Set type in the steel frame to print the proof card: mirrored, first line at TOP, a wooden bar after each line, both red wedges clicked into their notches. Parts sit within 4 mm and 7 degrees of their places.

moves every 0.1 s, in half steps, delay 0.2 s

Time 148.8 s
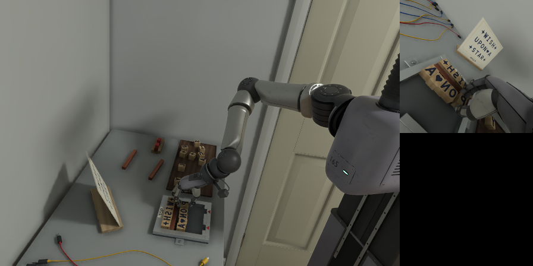C529 R512666436495600501400495508020t511523605i520556605m505557605r492536547e556591501

R500502496t500499500i500501500m500501500
Rt500498500i500503500m500502500
R501498498t500497500i500504500m500504500
R501494498m500503500
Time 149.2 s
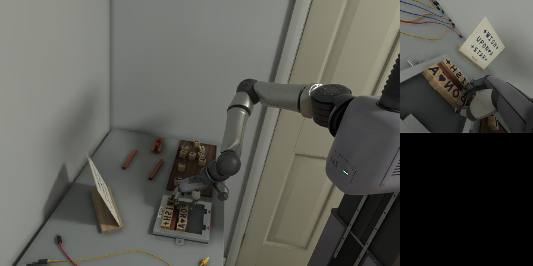C529 R512667435495600501400495508022t511522605i520556605m505557605r492536547e556592500

R498488499m500502500
R499480497m500499500r500500501
R501474498t501499500m500499500r500499504
R504472505500506500500r500498505
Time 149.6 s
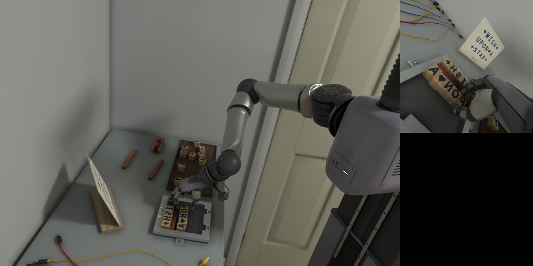C529 R512667435495600500400495508028t511519605i520560605m505561605r492536547e556592500

R504472514500514500500r500498505
R505476531500524500500m500501500r500499504
R510482550500534500500t501500500r500500503
R514486575502540501500
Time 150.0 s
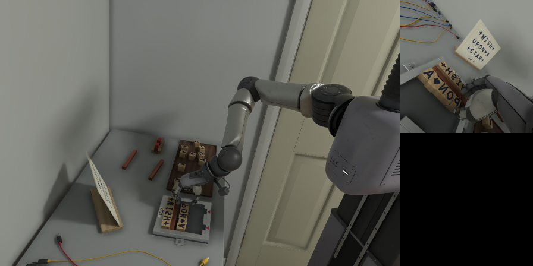C529 R512662436495600500401495511028t512519605i520560605m505560605r492534552e556590501

R517486593500540500500
R518486608500540500500
R521486614500542500500
R520490616502542501500
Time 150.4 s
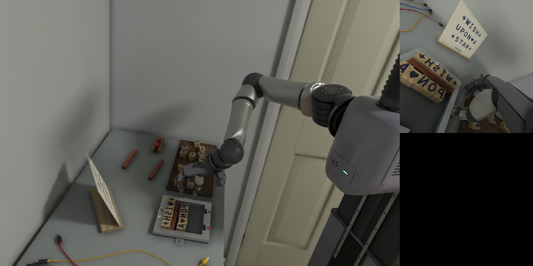C529 R514660447495600502405495532029t513519605i520560605m505561605r492534555e561587506

R520492616502542501500
R519496618500542500500
R521498619501542498500
R521504619501542498500
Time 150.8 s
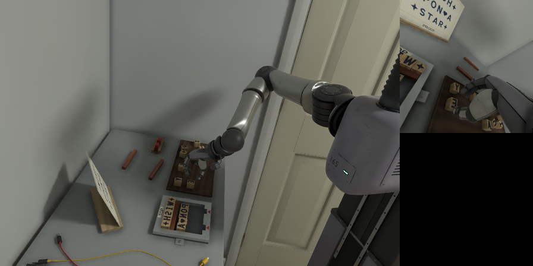C529 R517658468495600503416495554029t513519605i520560605m505561605r492534555e573582513

R522506617500540500500e549476519
R519510618502540501500
R520512616502542501500
R517512605500542500500
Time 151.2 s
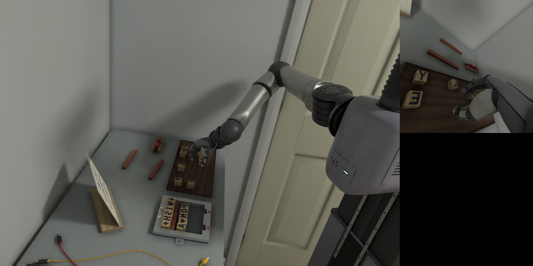C529 R521658488497600503432495573029t513519605i520560605m505561605r492534555e583578518

R515512590500540500500
R512510567500536500500
R507506548503530499500
R504502528501522498500
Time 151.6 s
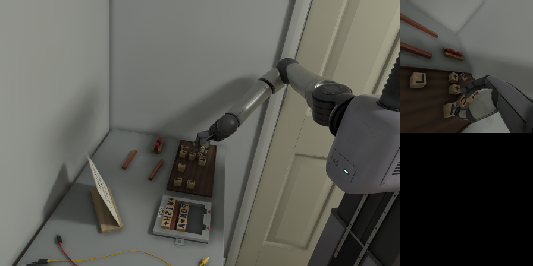C529 R524661507497600504452495588029t513519605i520560605m505561605r492534555e589575519

R503500515500514500500
R501500505500508500500
hold
hold
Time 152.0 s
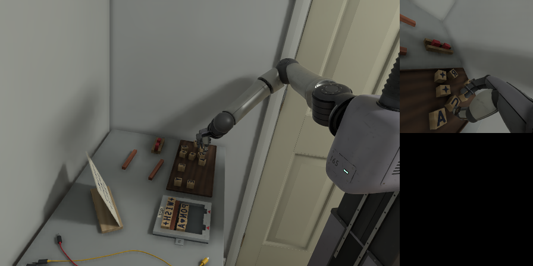C529 R525662514499600505465495593029t513519605i520560605m505561605r492534555e589575519

hold
hold
hold
R499500497
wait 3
R499506497500504500500
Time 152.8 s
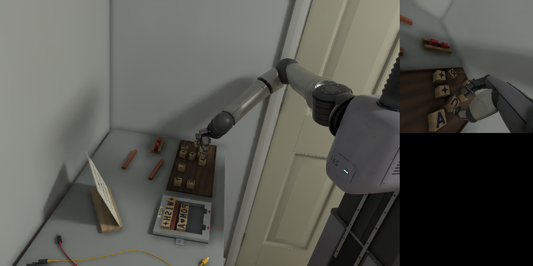C529 R525662514498600505467495594029t513519605i520560605m505561605r492534555e588576519

R498516496502506501500
R498522496
R499524497
R499520497
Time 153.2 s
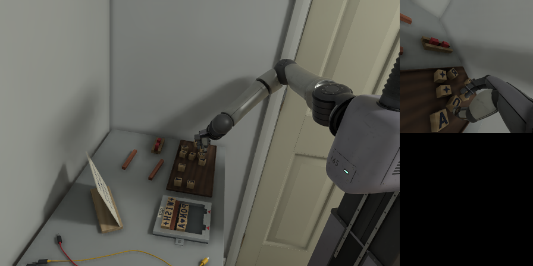C529 R525664514498600505469495595029t513519605i520560605m505561605r492534555e587576519

R499516497
R501510498
hold
hold
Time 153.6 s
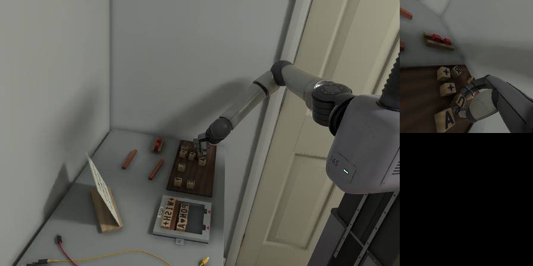C529 R525667514498600505469494595029t513519605i520560605m505561605r492534555e584577518

Rt500505500i500496500m500496500
Rt500506500i500495500m500495500
Rt500506500i500495500m500495500
Rt500501500m500495500
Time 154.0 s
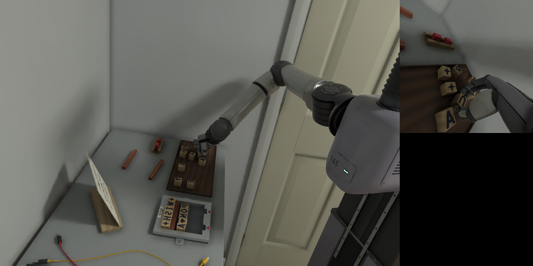C529 R525668514498600505469494595027t513519605i520559605m505560605r492534555e584578518

Rt500505498m500499499
Rt501509497i499497499m500497498r500500498
Rt501511497
R498492499i499496499m500496499r500500497
R498484499i500495499
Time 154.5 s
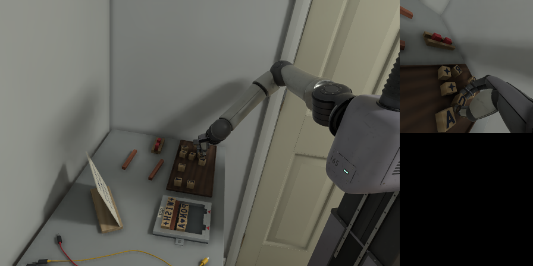C529 R525668514498600505469494595021t513522605i520556606m505557605r492534555e584578518

R499470497t500508498r500500498
R501460498500502500500r500500498
R500456496500508500500
R499460490500516500500r500500498
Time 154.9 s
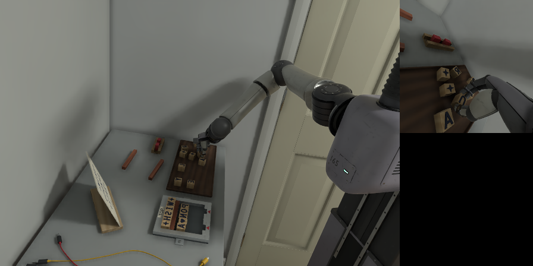C529 R524666514498600505469494595020t513523604i520556605m505557605r492534552e585577518

R496470479500530500500
R494482466500540500500t501508498r500501498
R492488451500546500500
R491490441500548500500
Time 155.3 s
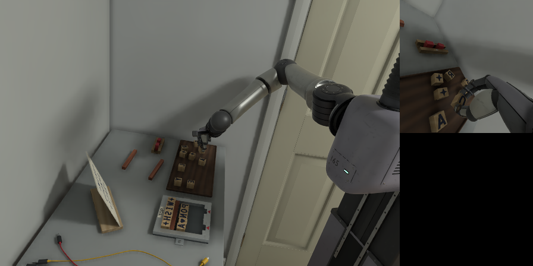C529 R524659512499600505478495597020t512523604i520556605m505557605r492534549e586576519

R488490433501550498500
R489488428501550498500r500501499e433524468
R488490426500550500500e434524466
R490492427500548500500e441524466
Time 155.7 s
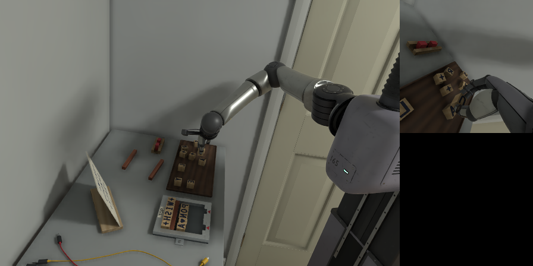C529 R523657505500600505502495600020t513523604i520556605m505557605r492535548e576579515

R488492426500548500500e442526461
R490494427500548500500e442524457
R488496426500550500500
R490498427500550500500
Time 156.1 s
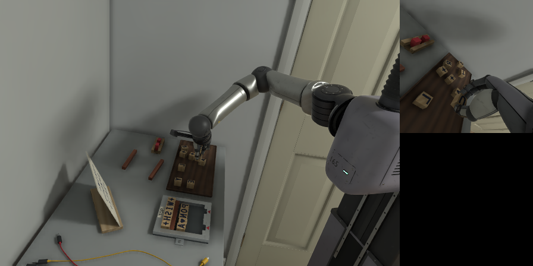C529 R521656491501600505534495594020t513523604i520556605m505557605r492536547e565584509

R488498426500548500500e447506452
R490500427500548500500e446496450
R487500427500548500500e449490449
R489502428500550500500e455490450
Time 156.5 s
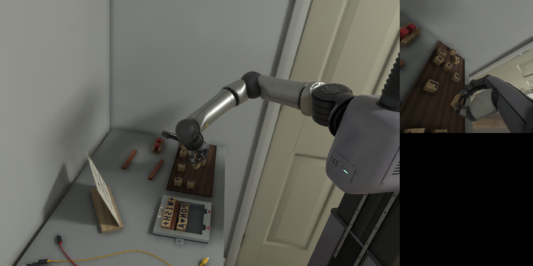C529 R518656479503600504560495580020t513523604i520556605m505557605r492536547e556587501

R489504428500550500500e458486450
R489506428500548500500e462488450
R489506428500548500500e465496449
R489508428500548500500
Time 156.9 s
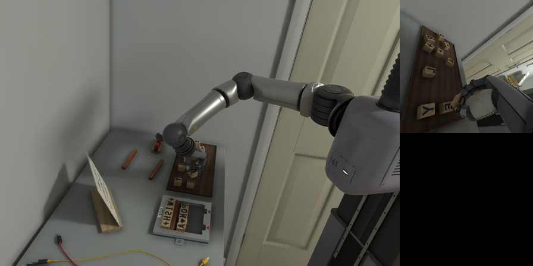C529 R516656468504600503578495562020t513523604i520556605m505557605r492536547e548585493

R490510427500550500500
R490510429500550500500
R492510435500550500500
R493508445499548502500
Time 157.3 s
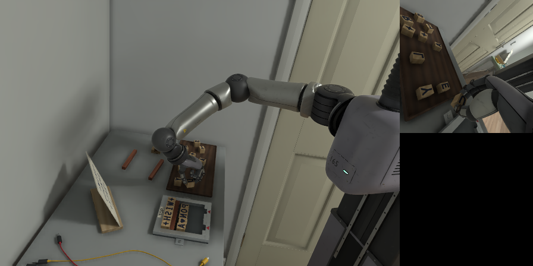C529 R514658456505600502593494537020t513523604i520556605m505557605r492536547e542585484

R495506458499542502500
R497504470500536500500
R499502481500526500500
R500500488499516502500
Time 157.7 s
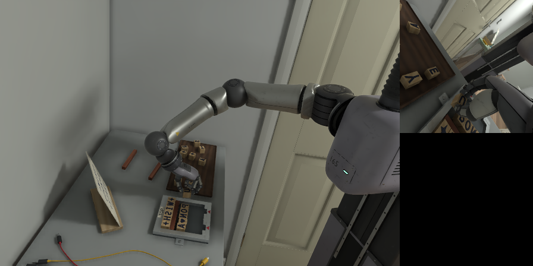C529 R512660444505600501600495505020t513523604i520556605m505557605r492536547e540588480

R501498494499508502500
hold
R501498498500502500500
hold
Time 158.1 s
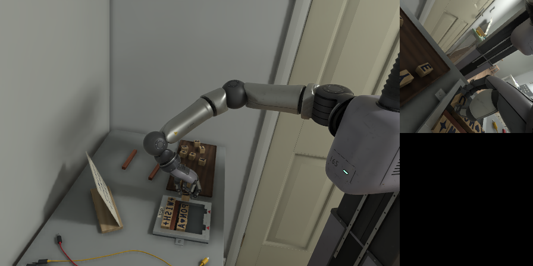C529 R512660442505600500600495493020t513523604i520556605m505557605r492536547e540588480

hold
hold
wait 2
R504498500t502508498m500495498
hold
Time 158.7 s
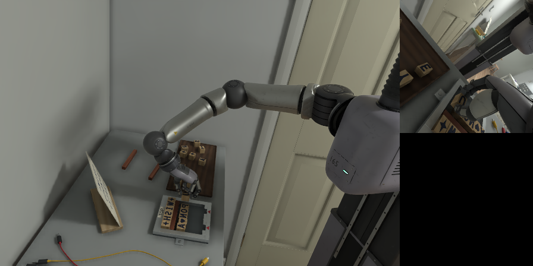C529 R512660442505600500600495492020t513523604i520556605m505557605r492536547e540588480

hold
hold
hold
R503504499500502500500
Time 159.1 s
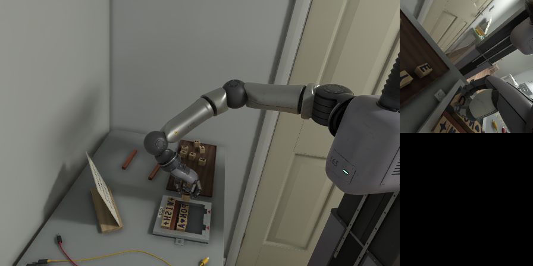C529 R512660442505600500600495492020t514523604i520556605m505556605r492536547e540588480

R502512501500504500500
R502518501
R503518499
R501514494
R502508489
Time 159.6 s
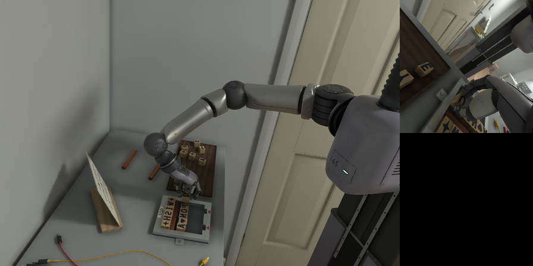C529 R512662442505600500599495491020t514523604i520556605m505556605r492536547e540589480

R502504489
R502502492t500508499m500496499
R501504494
R502508497
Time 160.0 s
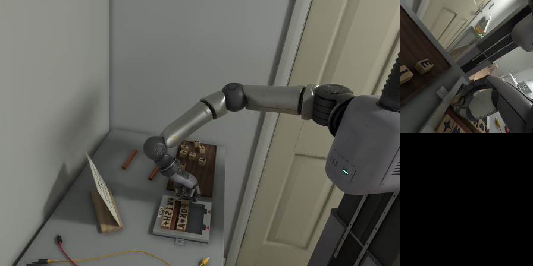C529 R512664441505600500599495491020t514523604i520556605m505556605r492536547e540590478

R501512498
R502514501
R502512501
R503508499t500507498i499496499m500497499
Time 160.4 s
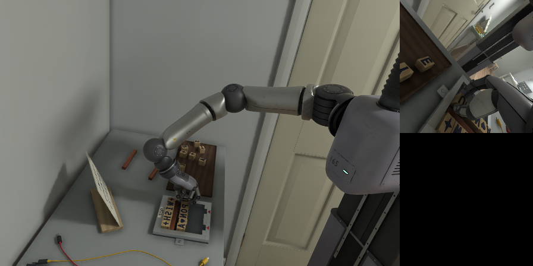C529 R512666441505600500599495491020t514523605i520556605m506556605r492536547e540591478

R503506499t500502500i500499500m500499500
Rt500499500i500501500m500501500
Rt500498500i500502500m500502500
R500504500t500496500i500503500m500503500
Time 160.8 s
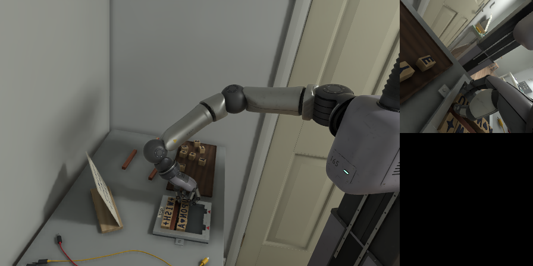C529 R512667441505600500599495490021t514523605i520556606m506556605r492536547e540591477

R500500500i500503500m500503500
R501494498t500495501
R503484499t500494501m500500499
R503476499m500499500
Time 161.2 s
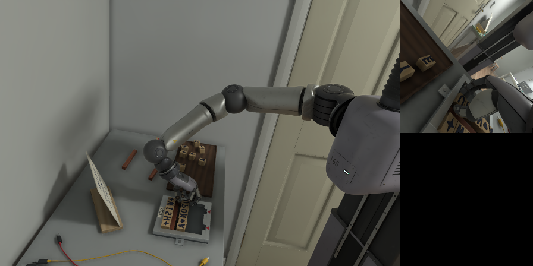C529 R512667441505600500599495491025t514522604i520560606m506560605r492536547e540591477

R503478499t500499500r500499503
Rt499501499r500498505
Ri500499500r500498505
Rr500499505
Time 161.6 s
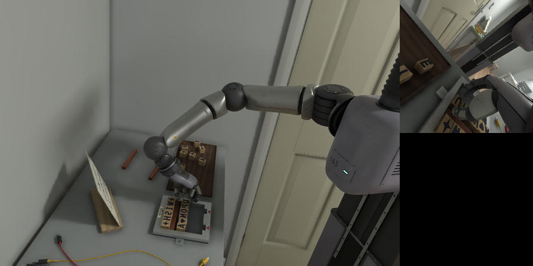C529 R512664441505600500599495490030t513517605i520561606m506560605r492535549e540590478

Rt500501500
hold
R500494500500496500500t500501500i500498500m499499500r500500501
R500486500500488500500t500506499i499496499m499497499
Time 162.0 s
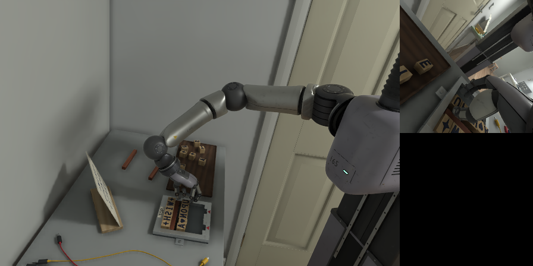C529 R512663441505600500599495490028t513518605i520560606m506559605r492534554e540590478

R498482503500476500500t500504500i500496500m500497500r500500501
R496486507500464500500t500503500i500498500m500499500
R492492514500456500500t500506498i500496499m500497499r500501498
R489494519500454500500t500501500i500499500m500499500r500501500
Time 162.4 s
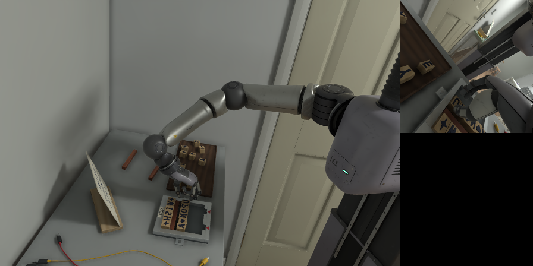C529 R512662441505600500600495499021t513523604i520556605m505557605r492534555e540589478

R487492522500452500500t500499500i500501500r500500501
R486492524500450500500
R485494526500450500500i500501500
R485494526500450500500
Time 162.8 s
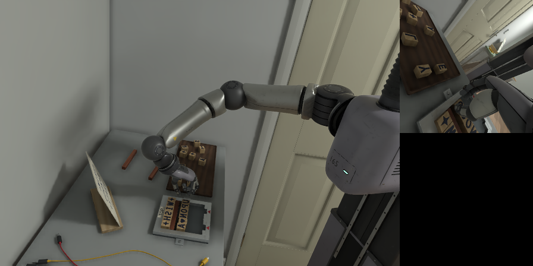C529 R510661444505600501597495523018t513524604i520555605m505556605r492534555e538588475

R485494526502452501500
R485494526502452501500e501494505
R484494528502452501500
R484494528500450500500
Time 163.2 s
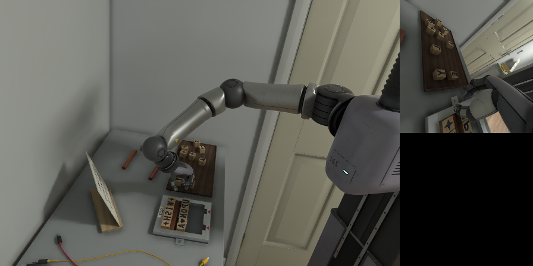C529 R507660450505600502584495554020t513523604i520556605m505556605r492534556e538586474

R484494528500450500500
R485496526500450500500
R485496526500452500500
R485496526500452500500
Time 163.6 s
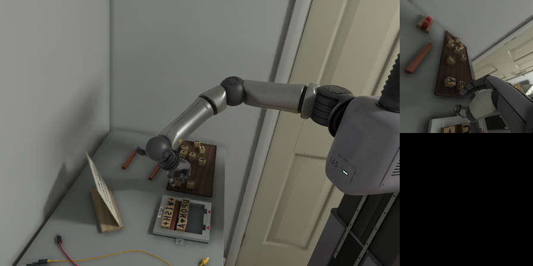C529 R504659455504600504565495576020t513523604i520556605m505556605r492534556e538584476

R485496526500452500500
R485496526500450500500
R485498526500450500500
R484498528501450503500
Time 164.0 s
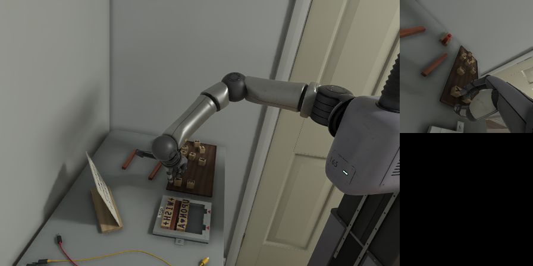C529 R501659459503600504540495591020t513523604i520556605m505556605r492534556e539582479

R484498528501452503500
R485498526500452500500
R485500526500452500500
R487500527500450500500
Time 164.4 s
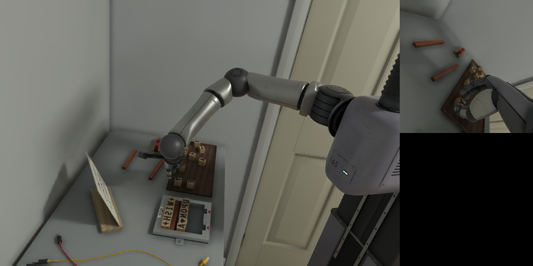C529 R497659464501600505512495599020t513523604i520556605m505556605r492534556e541580483

R485500526500450500500e523496536
R485500526500450500500
R484502528500452500500
R484502528500452500500
